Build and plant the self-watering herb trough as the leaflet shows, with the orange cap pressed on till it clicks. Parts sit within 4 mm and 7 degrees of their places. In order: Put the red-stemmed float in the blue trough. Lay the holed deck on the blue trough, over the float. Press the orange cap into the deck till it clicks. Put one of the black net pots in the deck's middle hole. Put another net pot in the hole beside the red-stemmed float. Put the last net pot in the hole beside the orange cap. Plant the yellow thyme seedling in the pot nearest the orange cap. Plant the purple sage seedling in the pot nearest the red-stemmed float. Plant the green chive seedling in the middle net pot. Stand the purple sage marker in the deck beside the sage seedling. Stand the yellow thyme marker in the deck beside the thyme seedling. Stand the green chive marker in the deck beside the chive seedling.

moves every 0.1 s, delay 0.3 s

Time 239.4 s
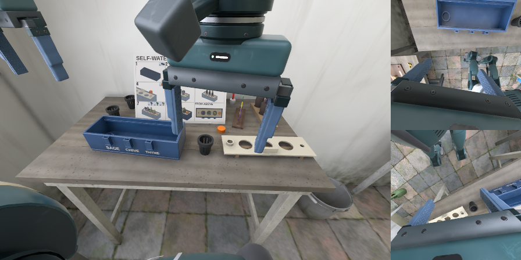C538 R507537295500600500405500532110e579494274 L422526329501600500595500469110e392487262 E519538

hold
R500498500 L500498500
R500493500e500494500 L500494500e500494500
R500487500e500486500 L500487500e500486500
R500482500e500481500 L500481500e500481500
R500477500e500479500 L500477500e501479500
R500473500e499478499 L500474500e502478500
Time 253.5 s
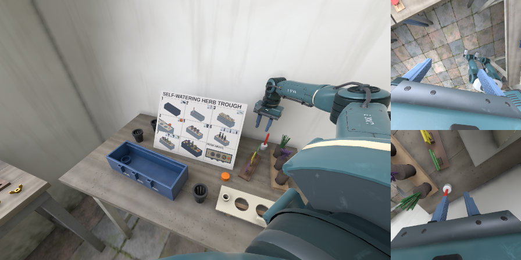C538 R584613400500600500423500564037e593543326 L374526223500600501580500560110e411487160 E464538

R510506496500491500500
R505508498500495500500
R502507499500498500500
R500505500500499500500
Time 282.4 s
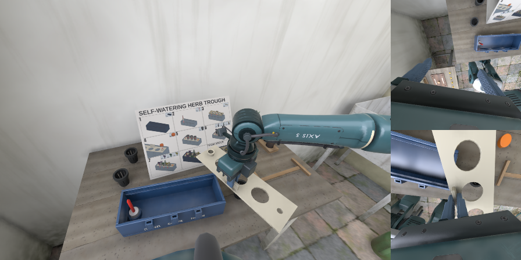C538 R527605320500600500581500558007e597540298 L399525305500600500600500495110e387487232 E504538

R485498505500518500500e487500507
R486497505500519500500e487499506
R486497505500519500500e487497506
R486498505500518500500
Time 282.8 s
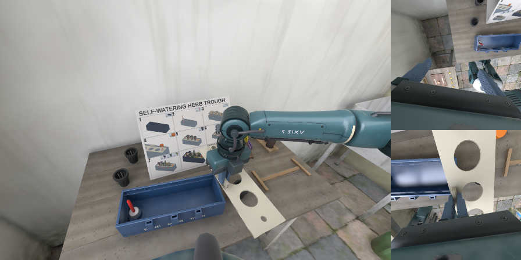C538 R520604322500600500594500533007e591540301 L399526305500600500600500495110e387487232 E504538

R485498505500518500500
R485498505500518500500
R486498505500518500500
R486498505500518499500
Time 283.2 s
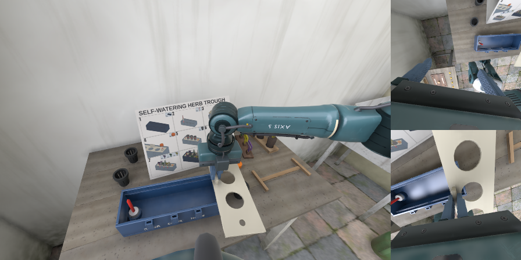C538 R514603324500600500600500505007e585540304 L399525305500600500600500495110e387487232 E504538

R486498505500518499500
R486498505501519500500
R486499505501519500500
R486499505500518500500
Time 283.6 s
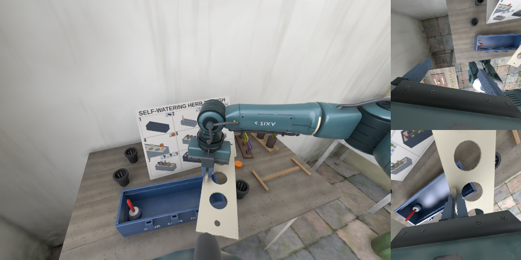C538 R508602326500600500597500478007e578540306 L399525305500600500600500495110e387487232 E504538

R485499505499518500500
R485499505500518500500
R486499505500518500500
R486499505500518500500
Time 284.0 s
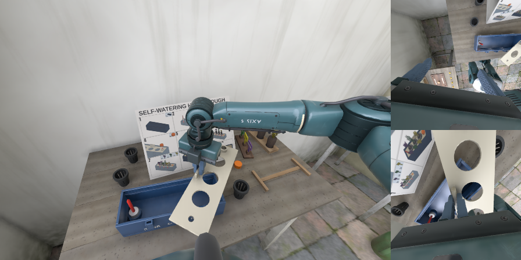C538 R502602329500600500587500451007e572540307 L399525305500600500600500495110e387487232 E504538

R486499505500518500500
R485499505500519499500
R485500505500519500500
R485500505500518500500
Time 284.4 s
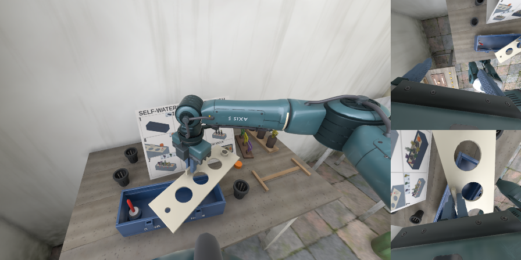C538 R495602331500600500570500429007e566540308 L399525305500600500600500495110e387487232 E504538

R484501506500518500500
R481502506499518500500
R478504507499517500500
R476507508500514500500
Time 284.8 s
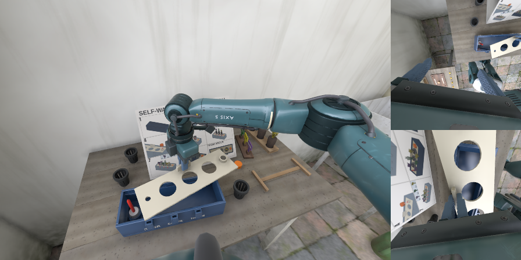C538 R489602333500600500547500412007e558540309 L399525305500600500600500495110e387487232 E504538

R476511508501510500500
R484511506500505500500
R492509503
R498506501
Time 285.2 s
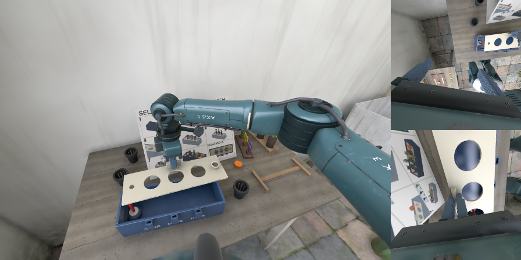C538 R479604337500600500525500403007e546543308 L399525305500600500600500495110e387487232 E504538

R500503500
hold
hold
hold
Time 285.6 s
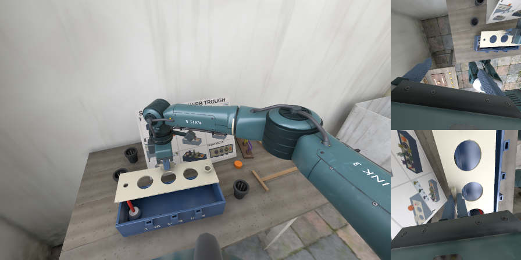C538 R476608338500600500522500403007e543545308 L399525305500600500600500495110e387487232 E504538

R503500490
R507502481499500499500
R507508479
R506514483
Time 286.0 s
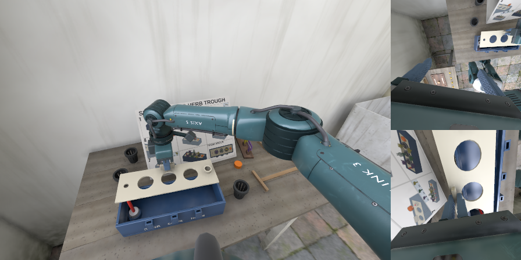C538 R476608336500600500522500403007e545545308 L399525305501600500600500495110e387487232 E504538

R503517490499500499500
R501516497
R499512500
R500507500
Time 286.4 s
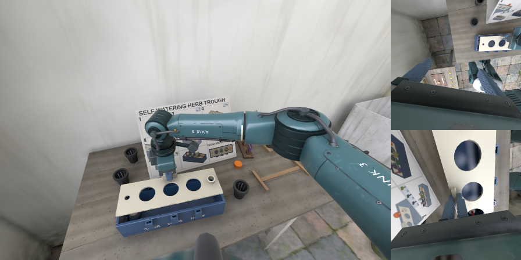C538 R479614329501600499522499403007e548547308 L399525305501600500600500495110e387487232 E504538

R500504500
hold
R500500500
hold
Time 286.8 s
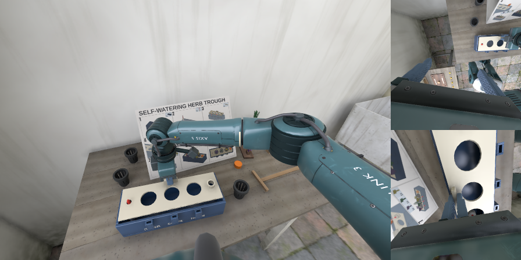C538 R478618329502600499522499403007e548549308 L399525305500600500600500495110e387487232 E504538

hold
R500500499
R500501499
R501503499
R500504499
R500504500
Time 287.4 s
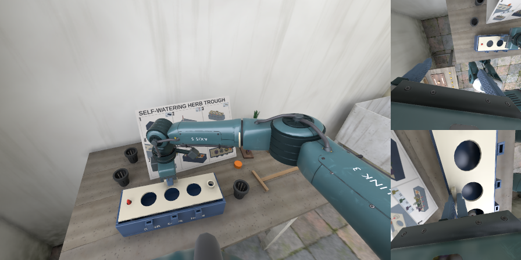C538 R478618329502600499523499403007e548549308 L399525305500600500600500495110e387487232 E504538

R500504500
R500504500
R500504500
R500504500
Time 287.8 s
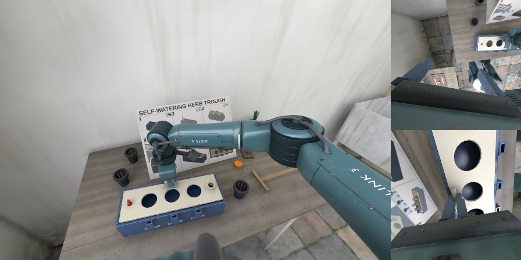C538 R479620329502600499523499403007e548550308 L399525305500600500600500495110e387487232 E504538

R500504500
R500504500
R500504499
R500504499
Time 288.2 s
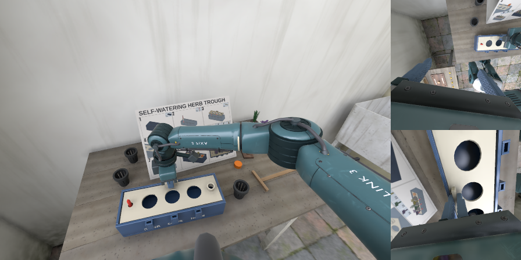C538 R479622329502600499522499403007e547551307 L399525305500600500600500495110e387487232 E504538

R500500500500500500500
hold
hold
hold
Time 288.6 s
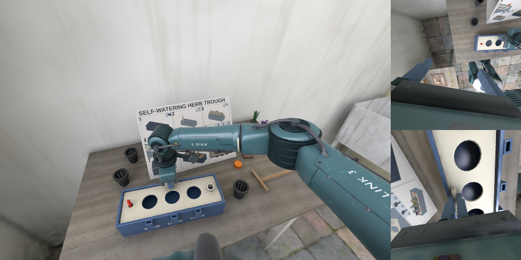C538 R478623329501600500522499403007e547552308 L399525305500600500600500495110e387487232 E504538

hold
hold
R500500500499500500513
R500500499
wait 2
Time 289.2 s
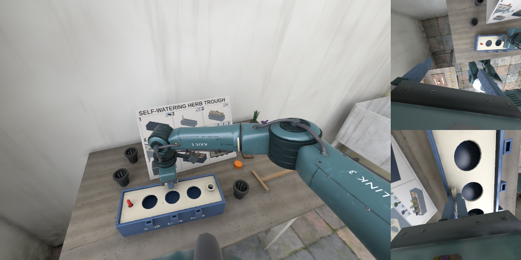C538 R479623329501600499522499403011e547552308 L399525305500600500600500495110e387487232 E504538

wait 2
R502489501
R506479503
R521481511
R536490519500498500504
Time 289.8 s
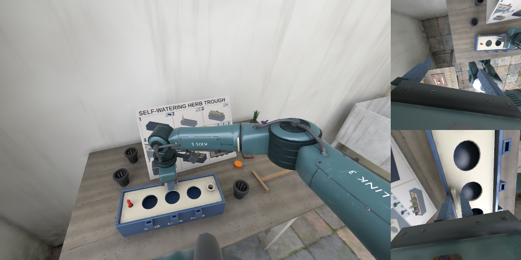C538 R479622329501600499522498403020e548551308 L399525305500600500600500495110e387487232 E504538

R544498523500496500500
R545501524500495501511
R545503524500495500500
R544504524500495500510
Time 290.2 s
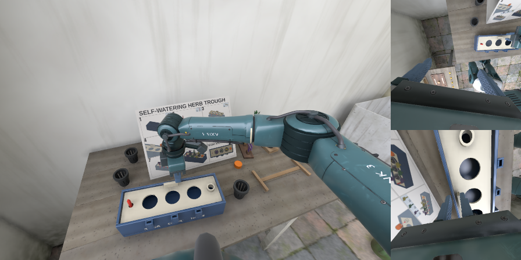C538 R490616335501600499524499403024e560547309 L399525305501600500600500495110e387487232 E504538

R544506524501495500500
R545507524501494500510
R545509523500494500500
R544510523500495500507
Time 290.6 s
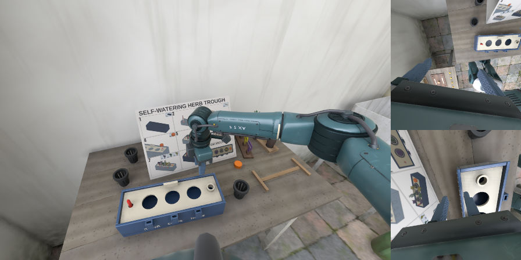C538 R509617345501600499532499405043e573548307 L399525305501600500600499495110e387487232 E504538

R544511523500495500500
R543512523500495501500
R542515522501495501500
R539519520501496500500
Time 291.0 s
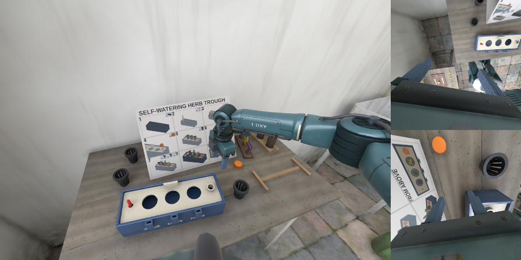C538 R529621355500600499540499408058e582550304 L399525305501600500600499495110e387487232 E504538

R530519516
R521518512500499500500
R511514507
R505510502
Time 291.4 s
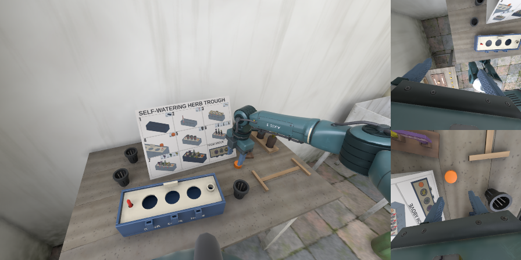C538 R547628364500600499545500411058e584554303 L399525305500600500600500495110e387487232 E504538

R501505500
R500503501
hold
hold
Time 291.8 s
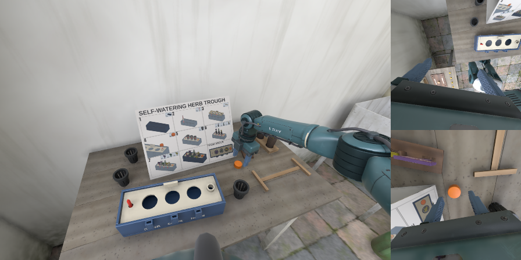C538 R551633367499600499546500411058e583557303 L399525305500600500600500495110e387487232 E504538

hold
R500509501
R499517502
R499519501
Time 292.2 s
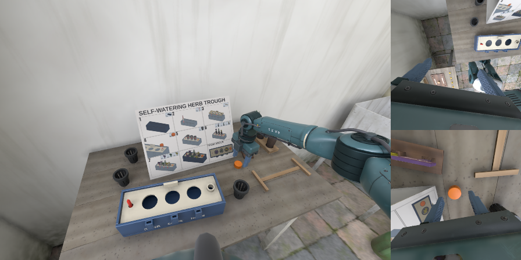C538 R551634367500600499546500411058e583557303 L399525305500600500600500495110e387487232 E504538

R499515500
R500511500
R500506500
R500503500
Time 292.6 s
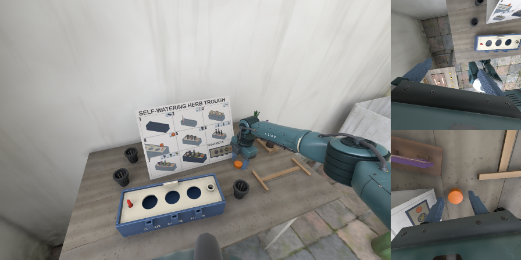C538 R551641367500600499546499411058e579561303 L399525305500600500600500495110e387487232 E504538

R500502500
hold
hold
R500500500500500500460
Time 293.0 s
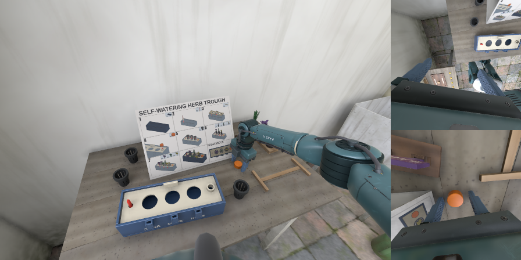C538 R551643367500600499546500411058e578562303 L399525305500600500600500495110e387487232 E504538

R500500500500500500460
R500500500500500500460
R500500500500500500460
R500500500500500500460
hold
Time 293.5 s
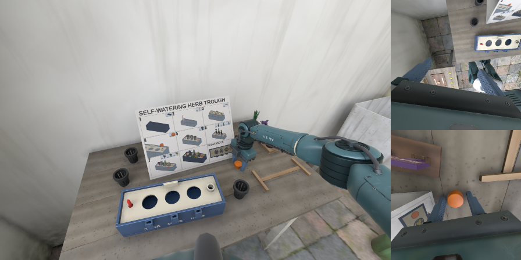C538 R551643367500600499546500411041e578562303 L399525305500600500600500495110e387487232 E504538

hold
hold
R499488498
R496476496
R489468488
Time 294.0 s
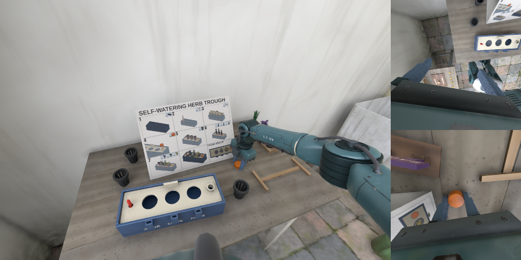C538 R551643367500600499546500411035e578562303 L399525305500600500600500495110e387487232 E504538

R481467478
R476470472
R472474468
R470478466
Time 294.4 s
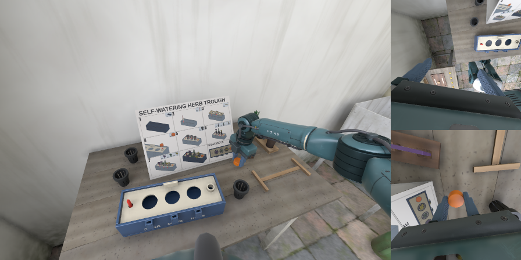C538 R546631362500600500546500411035e586555302 L399525305500600500600500495110e387487232 E504538

R469480465e501485502
R469482465e499487502
R468484464
R469488465
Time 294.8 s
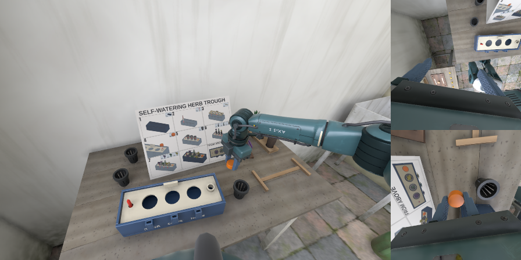C538 R533621348500600500546500411035e589548302 L399525305500600500600500495110e387487232 E504538

R470491467
R476495473
R483499480
R490502488
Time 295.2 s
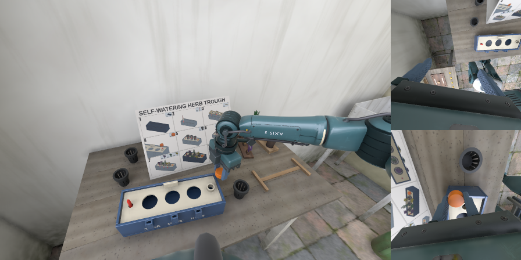C538 R520615333499600500546500411035e587545303 L399525305500600500600500495110e387487232 E504538

R494503494
R497503498
hold
R500501500
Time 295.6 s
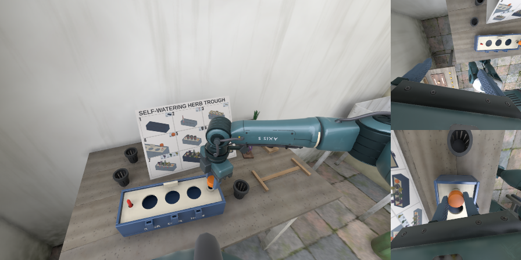C538 R514615327499600500546500411035e584546304 L399525305500600500600500495110e387487232 E504538

hold
R500500500500500499500
hold
hold
R500505501
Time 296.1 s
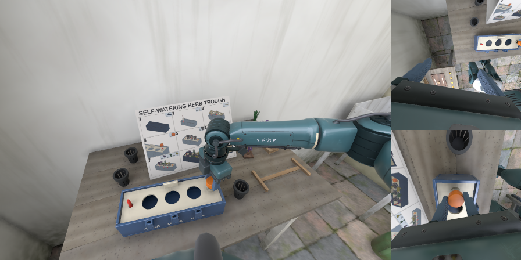C538 R514616327500600500546500411035e584546304 L399525305500600500600500495110e387487232 E504538

R500509501
R500508500499500501500
R500505500
R500503500500501500500
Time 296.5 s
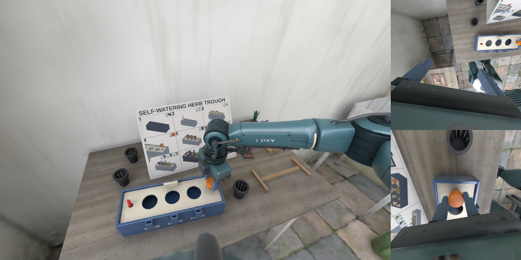C538 R514618327500600499546499411035e583547304 L399525305500600500600500495110e387487232 E504538

hold
hold
R500500500
hold
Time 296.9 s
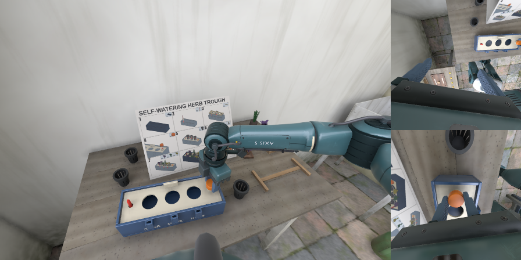C538 R514619327500600499545499411035e583548304 L399525305500600500600500495110e387487232 E504538

hold
R499501500
R499502500
R500504500
R500505500
R500505500
R500505500
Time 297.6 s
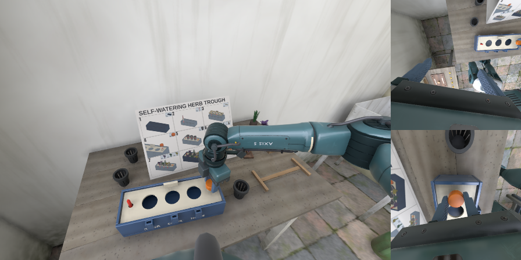C538 R514620327500600499545499411035e583548304 L399525305500600500600500495110e387487232 E504538

R500505500
R500505500
hold
hold
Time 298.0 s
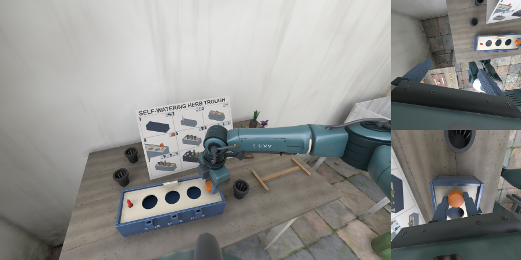C538 R514623327500600499545499411035e583550304 L399525305500600500600500495110e387487232 E504538

hold
R500502500
R500505500
R500507500
R500509500
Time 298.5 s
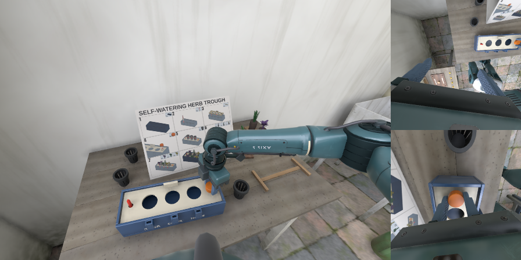C538 R514623327500600499545499411035e583550304 L399525305500600500600500495110e387487232 E504538

R500511500
R500512500
hold
hold
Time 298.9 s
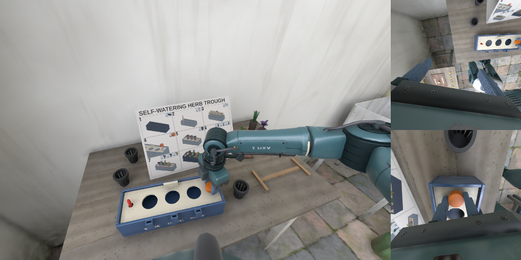C538 R514624327500600499545500411035e583551304 L399525305500600500600500495110e387487232 E504538

R500506499
R501501499499500500513
R501500499
R500499499
hold
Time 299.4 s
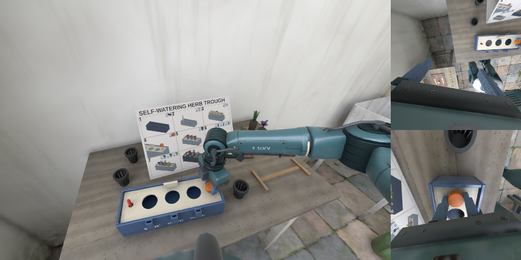C538 R514624327500600499545500411035e583550304 L399525305500600500600500495110e387487232 E504538

hold
hold
hold
L499501500
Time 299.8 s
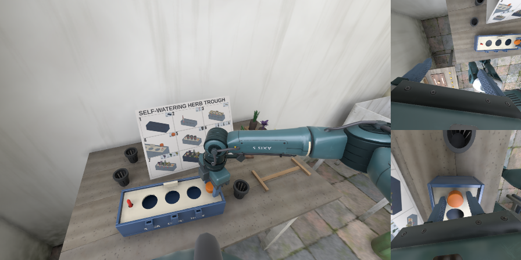C538 R514624327500600499545499411048e583550304 L399525305500600500600500495110e387487232 E504538

L495502500501499498500
L489504501502498496500
L484507501503498495500
L480511502503497493500
L476515502504496491500
L473520504504496490500
